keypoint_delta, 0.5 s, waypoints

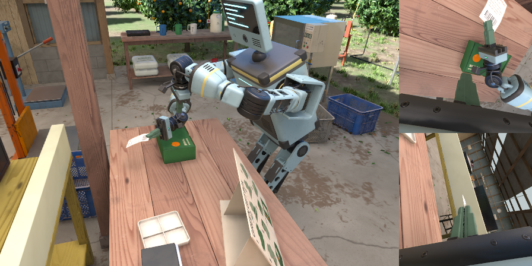R -233 658 1151, -65 5 -76, -12 -99 3, 0. L -86 505 1118, -9 97 23, -38 -25 89, 0. Base. Camera 835, 0 48 87, 100 0 0

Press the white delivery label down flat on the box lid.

R501500499 L501500498499499502499499502 B469443445
